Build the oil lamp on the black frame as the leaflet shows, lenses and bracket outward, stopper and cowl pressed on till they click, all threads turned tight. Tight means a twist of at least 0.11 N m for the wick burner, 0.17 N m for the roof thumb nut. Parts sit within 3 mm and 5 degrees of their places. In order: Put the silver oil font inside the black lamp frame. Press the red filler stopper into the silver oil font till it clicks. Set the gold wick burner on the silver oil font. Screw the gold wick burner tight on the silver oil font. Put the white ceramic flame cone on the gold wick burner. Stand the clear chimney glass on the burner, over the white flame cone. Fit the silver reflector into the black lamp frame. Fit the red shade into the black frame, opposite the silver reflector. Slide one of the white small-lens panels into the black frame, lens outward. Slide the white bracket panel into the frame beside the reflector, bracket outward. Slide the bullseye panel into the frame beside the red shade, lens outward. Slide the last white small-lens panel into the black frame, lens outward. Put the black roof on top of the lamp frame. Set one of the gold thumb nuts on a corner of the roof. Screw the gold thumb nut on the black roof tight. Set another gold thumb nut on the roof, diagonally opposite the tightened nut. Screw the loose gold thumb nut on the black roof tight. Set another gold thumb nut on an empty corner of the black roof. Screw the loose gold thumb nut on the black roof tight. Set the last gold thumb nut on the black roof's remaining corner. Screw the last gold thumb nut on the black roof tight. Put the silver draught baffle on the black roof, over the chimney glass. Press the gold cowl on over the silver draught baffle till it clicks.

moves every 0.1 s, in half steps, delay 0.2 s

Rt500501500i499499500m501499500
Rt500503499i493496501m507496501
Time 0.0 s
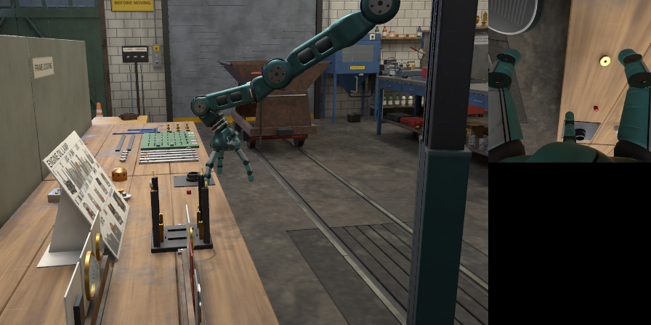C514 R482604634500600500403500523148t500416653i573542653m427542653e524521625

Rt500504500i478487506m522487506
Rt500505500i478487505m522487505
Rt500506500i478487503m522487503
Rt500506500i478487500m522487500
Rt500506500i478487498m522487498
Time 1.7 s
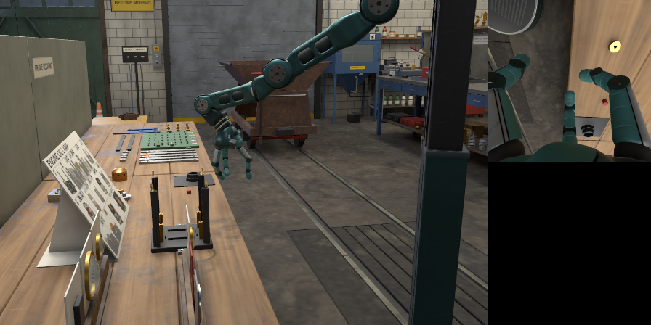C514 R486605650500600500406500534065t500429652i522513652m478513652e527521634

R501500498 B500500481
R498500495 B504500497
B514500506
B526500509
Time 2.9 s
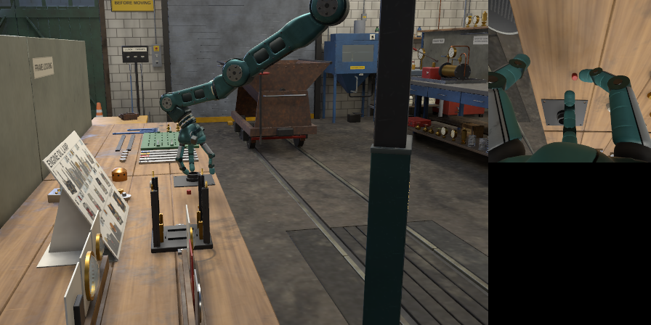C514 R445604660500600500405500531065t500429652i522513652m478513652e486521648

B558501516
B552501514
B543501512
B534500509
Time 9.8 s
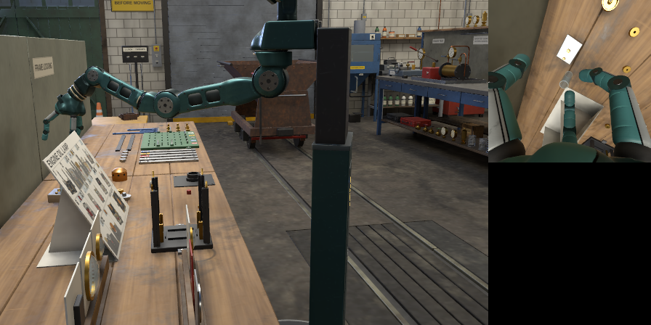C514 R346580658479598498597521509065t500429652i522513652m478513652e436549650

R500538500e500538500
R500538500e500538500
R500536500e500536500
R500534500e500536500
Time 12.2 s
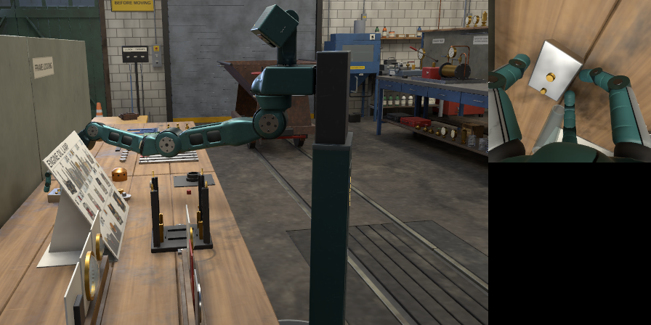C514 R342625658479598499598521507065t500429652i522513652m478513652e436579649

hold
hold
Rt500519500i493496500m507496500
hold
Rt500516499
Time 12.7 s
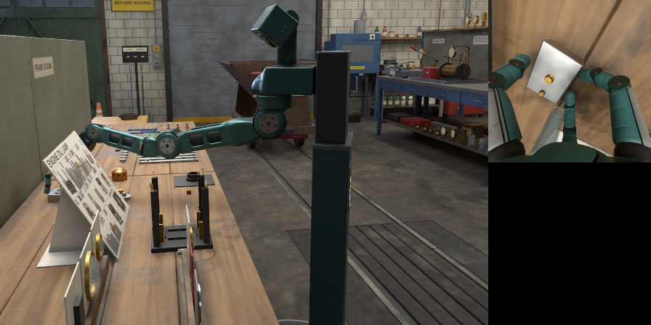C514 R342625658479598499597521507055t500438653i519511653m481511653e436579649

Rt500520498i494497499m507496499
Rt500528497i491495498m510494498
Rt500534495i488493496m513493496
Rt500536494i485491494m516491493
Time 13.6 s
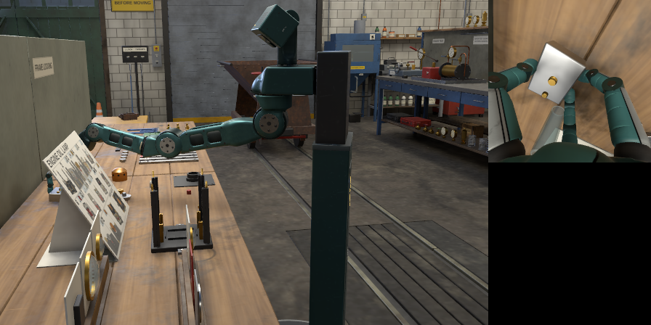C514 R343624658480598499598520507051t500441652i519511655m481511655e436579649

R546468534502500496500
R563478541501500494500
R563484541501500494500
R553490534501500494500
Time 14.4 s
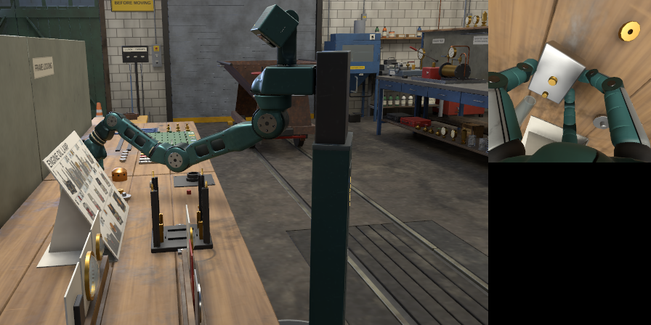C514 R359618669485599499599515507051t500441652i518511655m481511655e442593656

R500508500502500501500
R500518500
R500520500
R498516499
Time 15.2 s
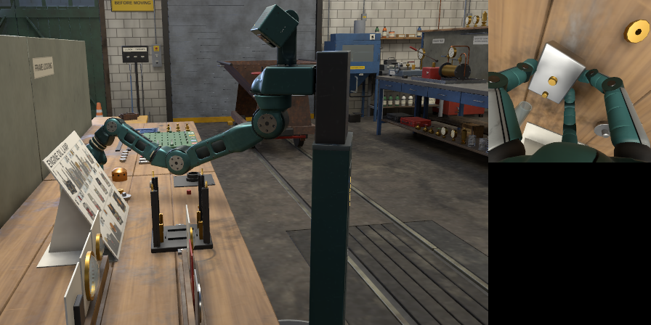C514 R359624669485599500599515507051t500441652i518511655m481511655e443596655

hold
Rt500483499i506503500m491505500
Rt500479497i509505500m488507500
Rt500474495i512507500m488507500
Rt500485497i505503500m494503500
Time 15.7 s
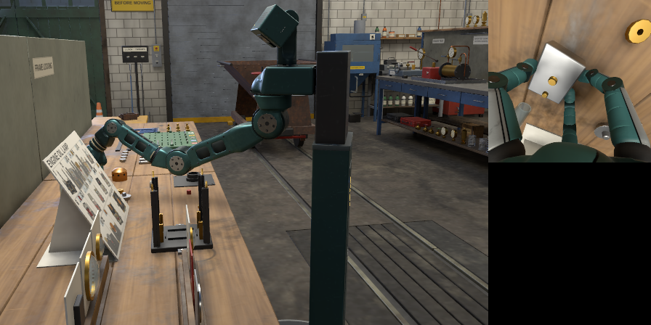C514 R359624669485599500599515507057t500436652i519511654m480512654e444596655

R500502500t500504502i499499499m501499499
Rt500513504i496498499m504498499
Rt500513503
Ri498499499m502499499
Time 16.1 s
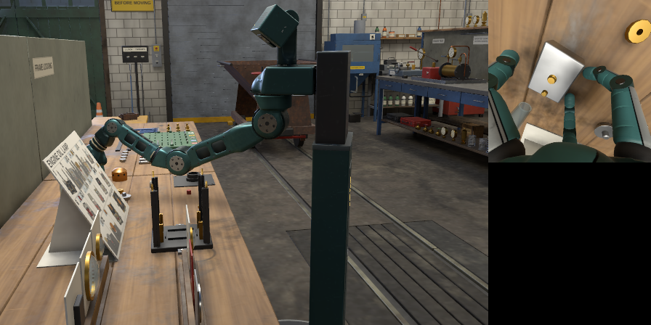C514 R359624669485599500599515507078t500421650i526515654m472516654e444596655

hold
hold
R502478501
R502454501
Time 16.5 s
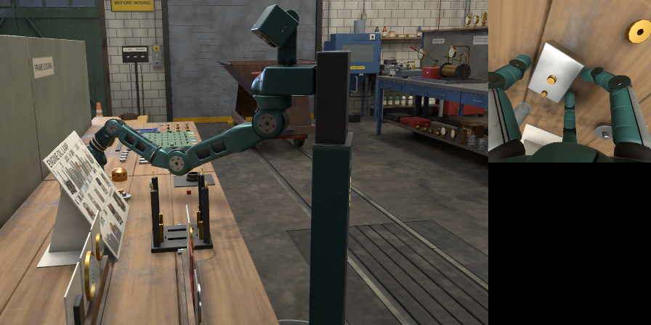C514 R359624669485599500599515507067t500430652i523514653m475515653e444596655

R500446500
R500452500
R501472498
hold
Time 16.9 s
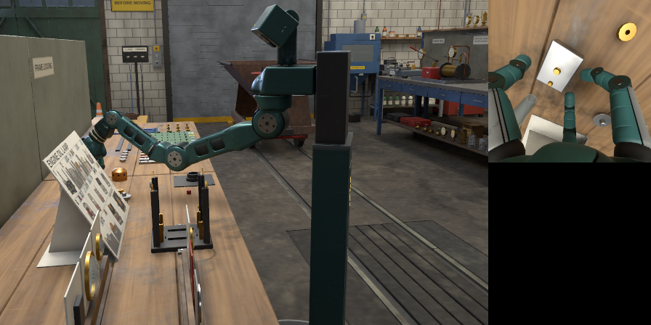C514 R359614669485599500599515507067t500430652i523514653m475515653e441591656

R500500500
hold
R500496500501500498500
R498476499500500485500
R498458499500500471500
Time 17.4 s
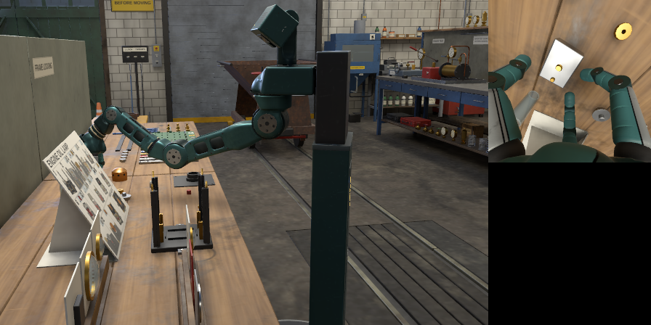C514 R359613669485599500599515507067t500430652i523514653m475515653e441590656

R501464498499500478500
R503486497500500491500
hold
hold
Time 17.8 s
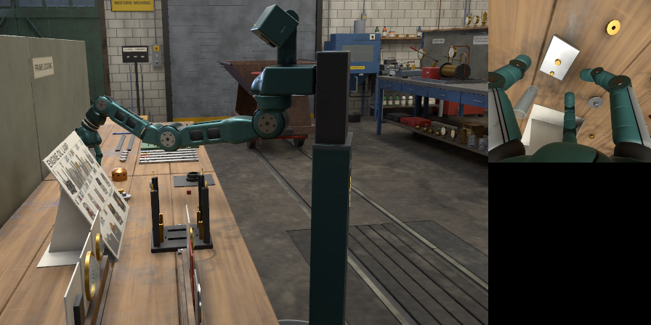C514 R360607669500600500600500507067t500430652i523514653m475515653e437573656

R497532503
R494562504
R496568505500498500500
R499558502
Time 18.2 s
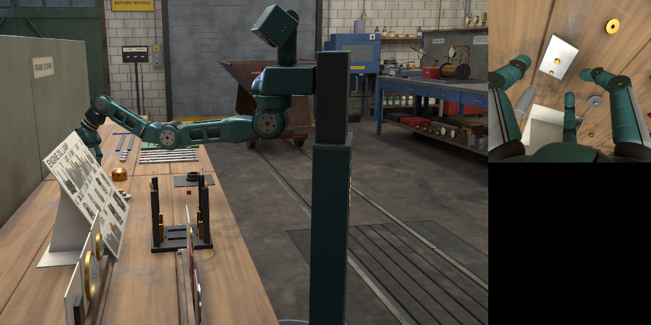C514 R359611669500600500600500507067t500430652i523514653m475515653e437577656

R500542500
R500524500
R500510500
hold
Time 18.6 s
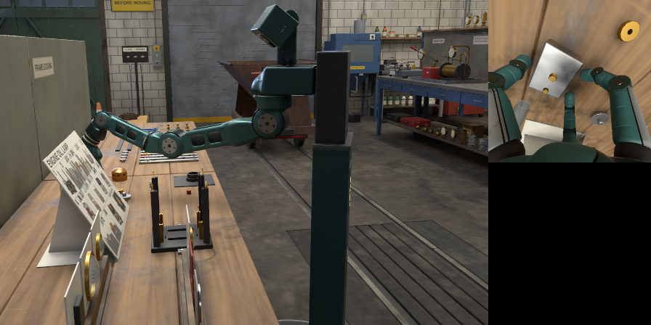C514 R359622670500600500600500508067t500430652i523514653m475515653e438582656

R500500500
hold
Rt500515501i492495500m508495500
Rt500518501m510494500
Rt500514500
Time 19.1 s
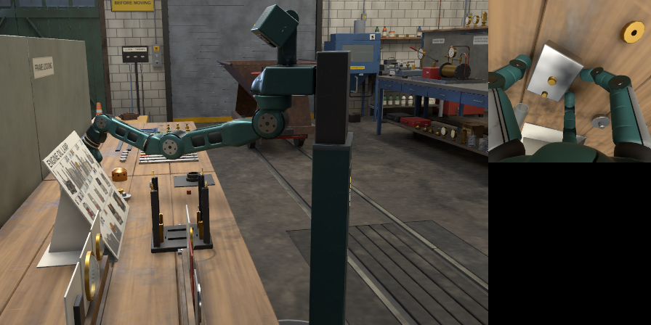C514 R359623670500600500600500508063t500434652i522513653m476514653e438582656

Rt500514499i494497499m507496499
Rt500520497i491495497m510494497
Rt500526496i488493495m513493495
Rt500531494i486492492m515491492
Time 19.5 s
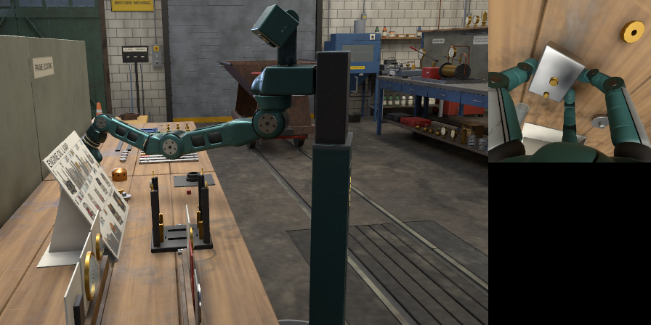C514 R359623670500600500600500508051t500442652i519511654m481511654e438582656

Rt500535493i484491491m517490491
Rt500536493i483490490m518490490
hold
hold
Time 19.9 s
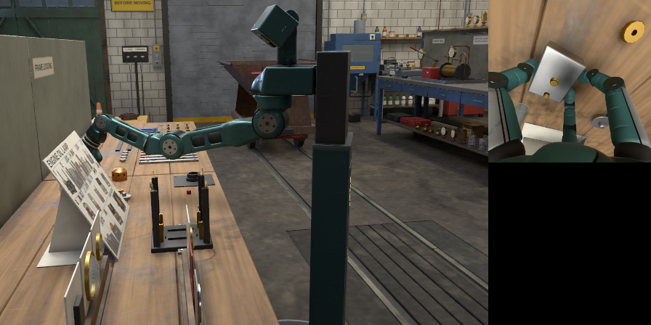C514 R359623670500600500600500508050t500442652i518510653m482511654e438582656

R500460500
R500420500
R500388500
R501380498
R501386498
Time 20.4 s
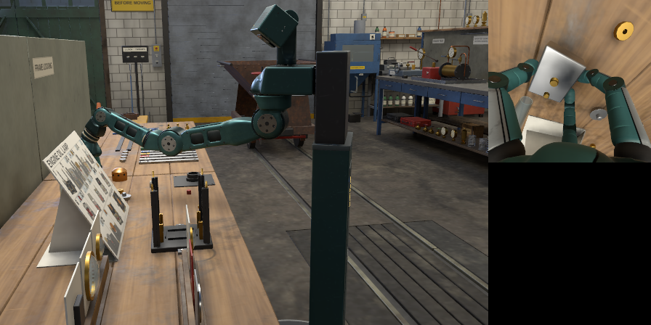C514 R359612670500600500600500508050t500442652i518510653m482511654e437574656

R503408499
R500446500
R500482500
hold
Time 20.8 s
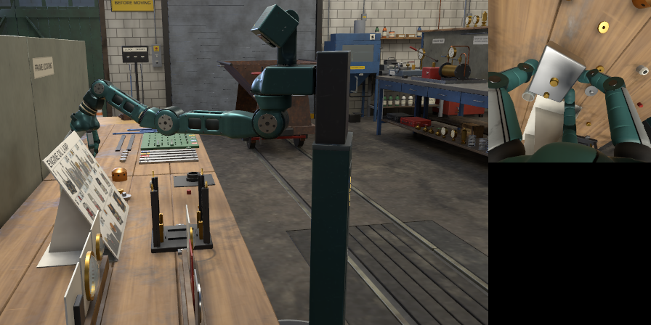C514 R359590670500600500600500508050t500442652i518510653m482511654e435557656

hold
B500500505
B500500519
R501498498 B500500535
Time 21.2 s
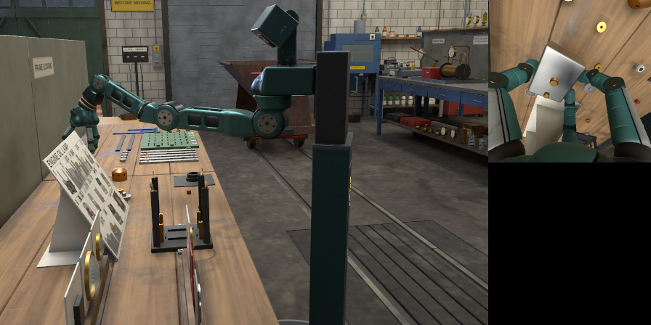C514 R359590669500600500600500508050t500442652i518510653m482511654e435557656

R498498495 B500500542
B500500537
B500500521
R502498505 B496500505
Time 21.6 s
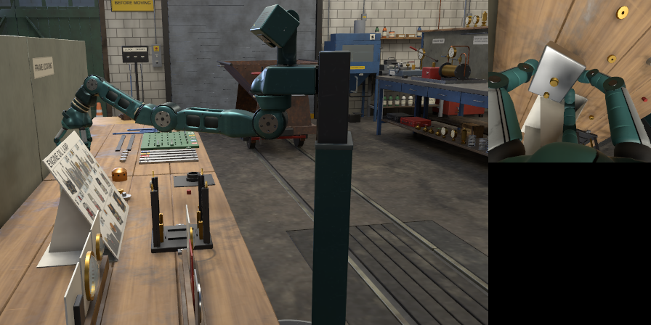C514 R355590651500600500598500518050t500442652i518510653m482511654e433557644

B487500495
B474500492
B463500490
B453501488
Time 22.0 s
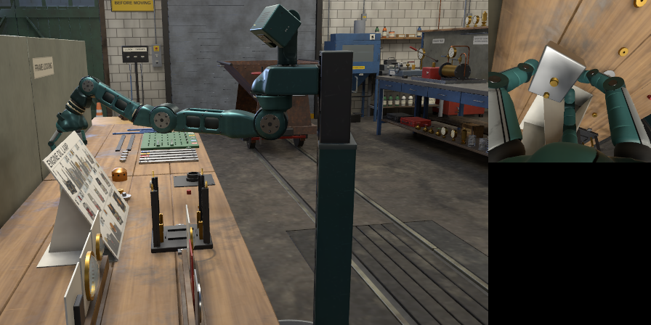C514 R358590648500600500598500520050t500442652i518510653m482511654e439557643

B446501486
B440501487
B436501487
B436501486
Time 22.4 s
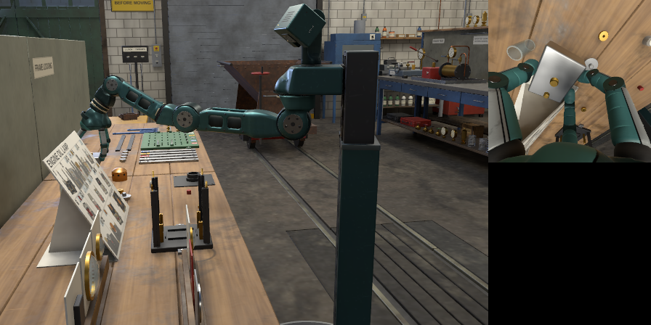C514 R381590651500600500599500516050t500442652i518510653m482511654e462557644

R503496499 B438501486
B442501487
B447501489
B456500491
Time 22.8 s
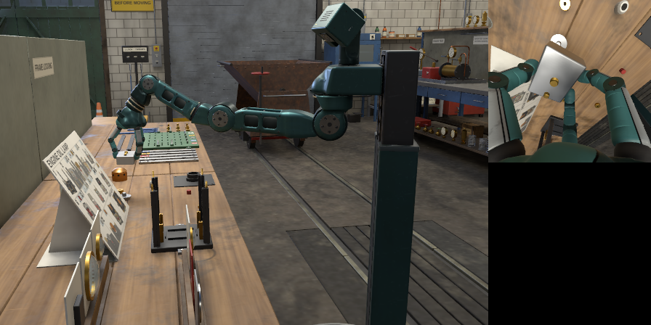C514 R413589654500600500599500511050t500442652i518510653m482511654e490557644

B467500493
B478500495
B490500497
hold
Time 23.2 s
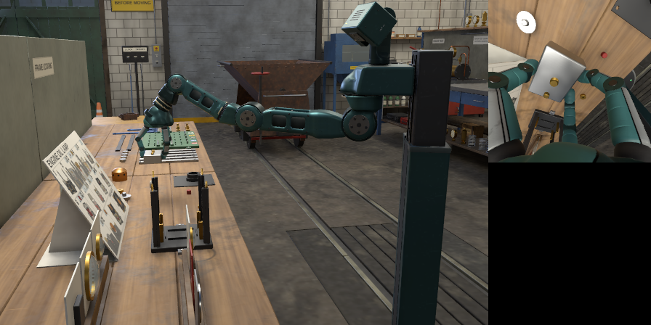C514 R428589655499600500600501509050t500442652i518510653m482511654e506557642

hold
hold
hold
hold
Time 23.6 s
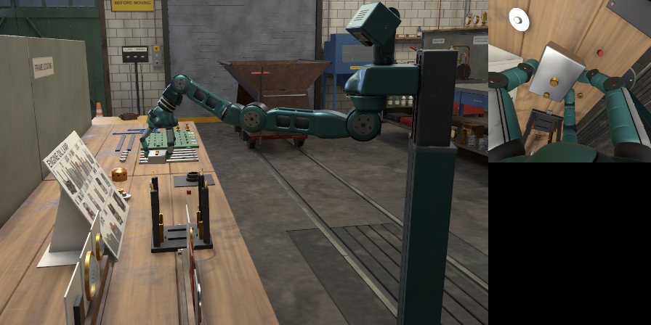C514 R429590655500600500600500509050t500442652i518510653m482511654e506557643

hold
hold
hold
hold
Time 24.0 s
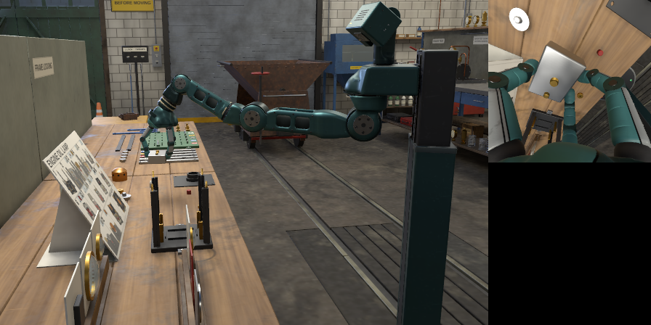C514 R429589655500600500600500509050t500442652i518510653m482511654e506557643

R501490459498486499500
R500482417496472498500
R501476389496464498500
R505472380495460498500
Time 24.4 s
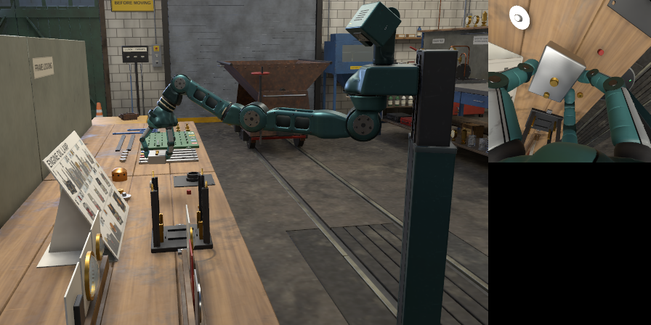C514 R429588649500600499599500516050t500442652i518510653m482511654e505557639

R512472379495456498500
R518472381494456499500
R524472382494456499500
R529470381496454498500
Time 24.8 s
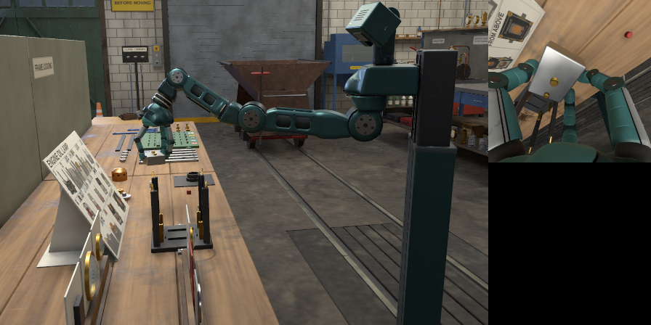C514 R432582620503600496587500550050t500442652i518510653m482511654e504556627

R534470384496452500500
R540470384496450500500
R546472387497448501500
R550472389497446503500
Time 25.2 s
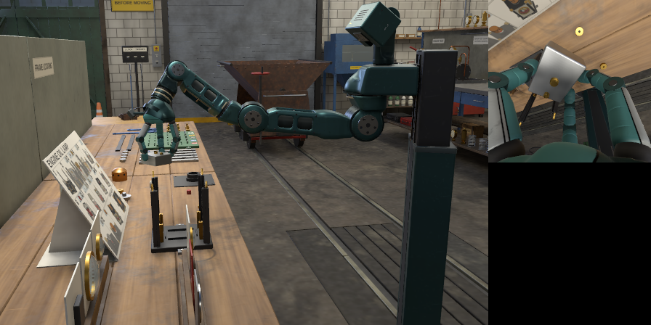C514 R439577597504600495567501574050t500442652i518510653m482511654e504554615

R555478391497444503500
R556488398497442503500
R544512421498446504500
R527542449500452504500
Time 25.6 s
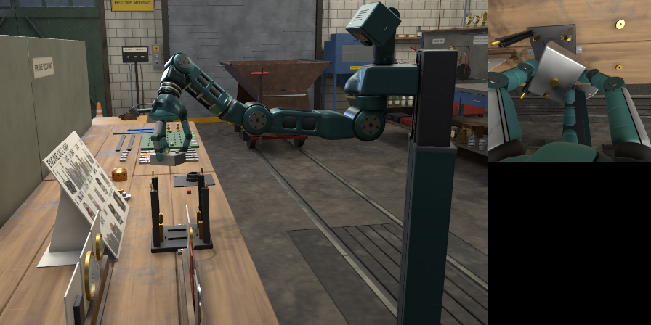C514 R452571570504600495525503597050t500442652i518510653m482511654e506553603

R504578482503464503500
R488600508503474503500
R486596518502480501500
R488574517502486501500
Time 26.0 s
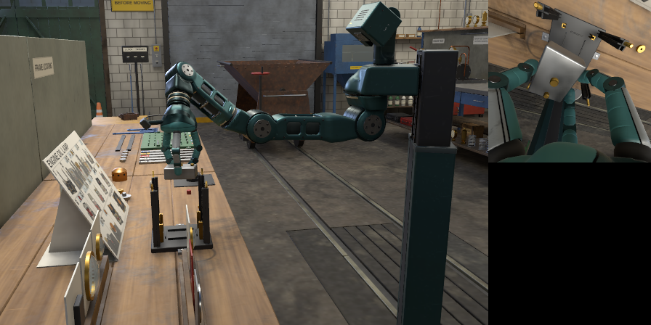C514 R454587564501600498495502600050t500442652i518510653m482511654e507563599

R496540509
hold
R500498500
hold
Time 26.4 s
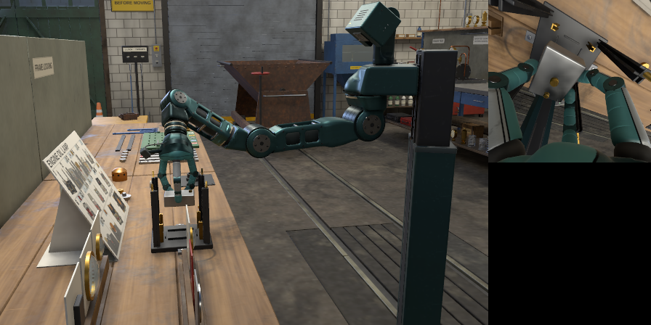C514 R453597567501600499489501599050t500442652i518510653m482511654e507569600

hold
R500522504502496501500
R499546508502492501500
R497556507502492501500
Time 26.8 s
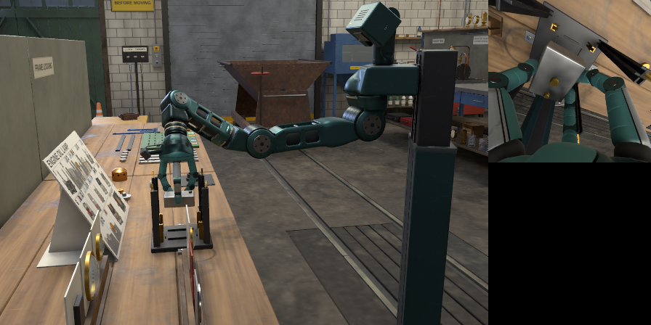C514 R453598567501600499489501599050t500442652i518510653m482511654e507570600

R497548507501494503500
R500528504
R501508503
R500498500
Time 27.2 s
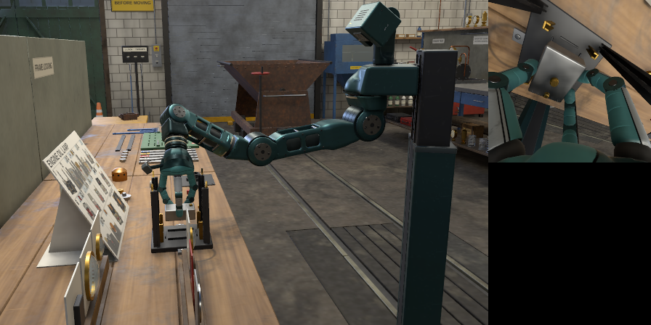C514 R452609568500600501484499599050t500442652i518510653m482511654e508577601

hold
R500500500
R500510500
R499522497502500501500
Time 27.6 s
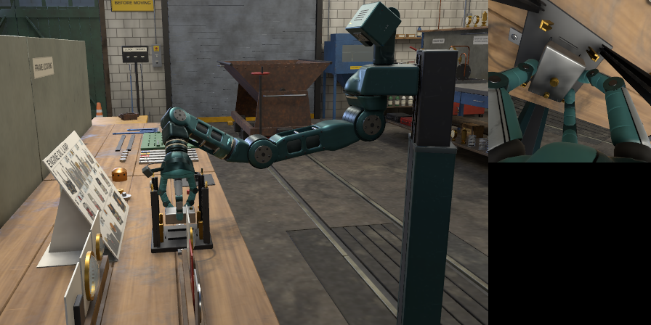C514 R452609568500600501484499599050t500442652i518510653m482511654e508577601

R499536497
R501542498
R500534500
R502520501
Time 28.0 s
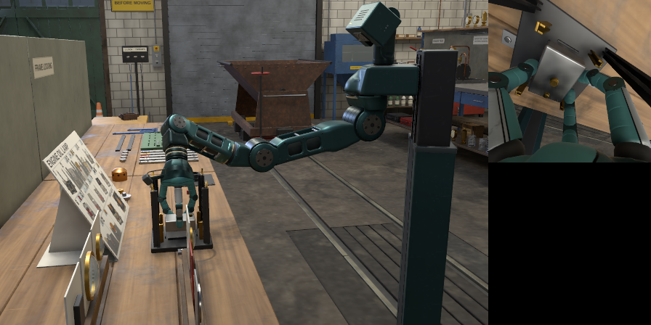C514 R452618568499600502484498599050t500442652i518510653m482511654e509581601

R499510502t500508501i497498499m504498498
Rt500513501i494497499m506496497
Rt500518501i492496498m509495496
Rt500526499i490494496m511494494
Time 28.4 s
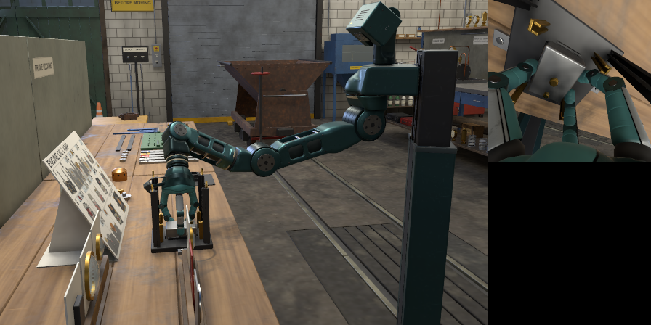C514 R452619568499600502484498599051t500441653i518510654m482511654e510583601

Rt500509501i497498497m504498496
Rt500491501i500500498m501499497
Rt500485499i503502498m498501498
Rt500480496i507504499m494503500
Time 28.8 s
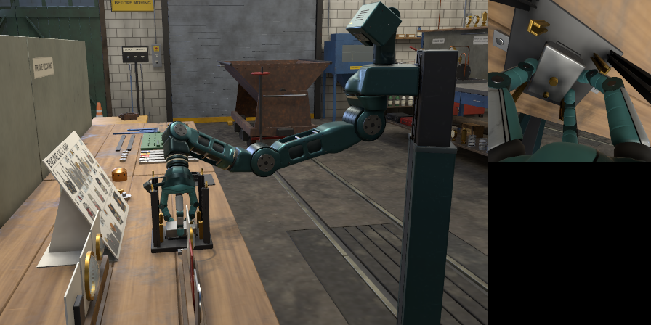C514 R452619568499600502484498599051t500439654i517510653m482510652e510583601

Rt500488497i512507502m491505503
Rt500501500i516509504m496502503
Rt500507501i518510505m496502504
Rt500507501i518511505m497502504
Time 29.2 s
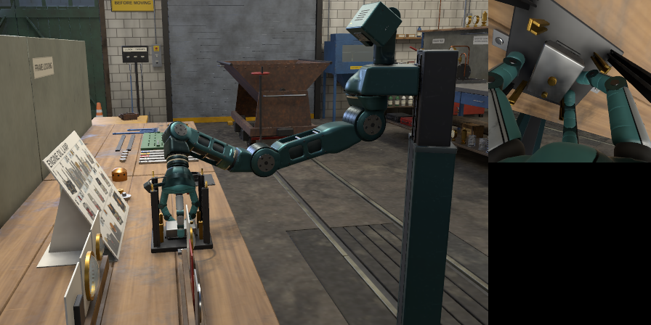C514 R452619568499600502484498599063t500424652i518510652m479512653e510583601

Ri518511505m495503504
Ri518510504
Rm495503500
Rm496503498
hold
R495500498
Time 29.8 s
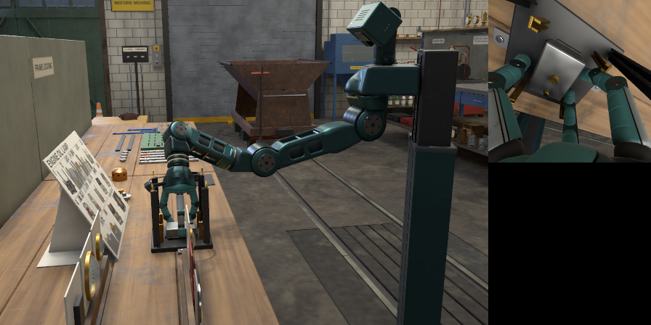C514 R453619569499600502483498599063t500429652i522513655m480512654e510583601

R495480498
R495458498
R495446498i496498498m500500501
R496452498i488493495
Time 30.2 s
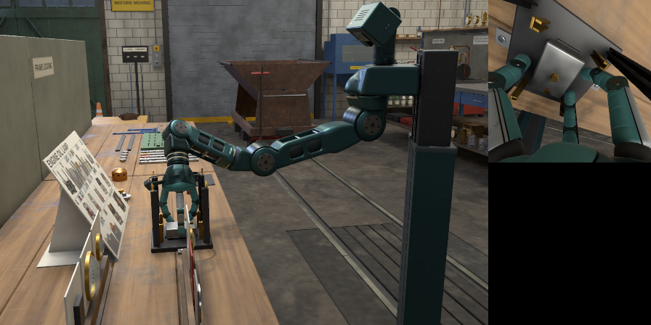C514 R452614568499600502484498599074t500429652i532518657m475514654e509581601

R500472500i486492495m503499499
Rt500501500i497498498m500500499
Ri503502500
Rt500501500i505503500m499501499
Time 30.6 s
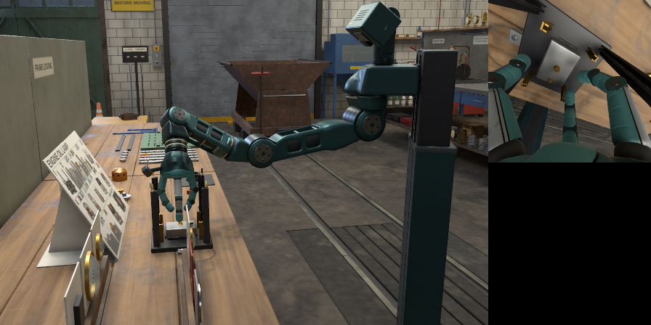C514 R452609568499600502484498599062t500430652i519511652m478513653e508576601

R500492500t500511500i499500500m503498499
R500460500t500517500
R499426502t500519500
R496408509499504502500t500514500
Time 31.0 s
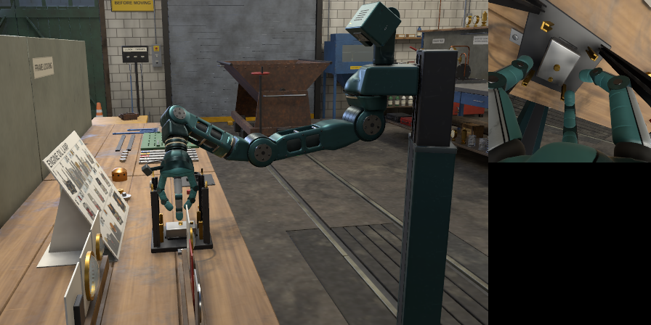C514 R452603568499600502484498599052t500443652i520512652m480512652e508573600

R488406521498508504500t500512500
R471416551497516512500t500512500
R454430583494526519500t500512500
R447444604493530521500t500512500
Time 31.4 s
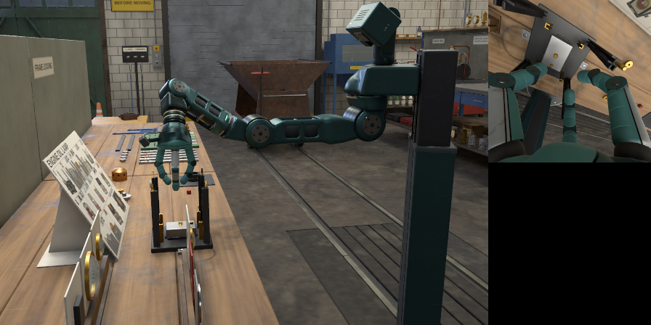C514 R447584576493600500493499600040t500460653i519511652m480511652e506560604

R450452613493532516500t500512500
R457460617494534513500t500512500
R464464620498534510500t500507498i490494496m510494496
R475472625498534505500t500501500i500500501m501500500
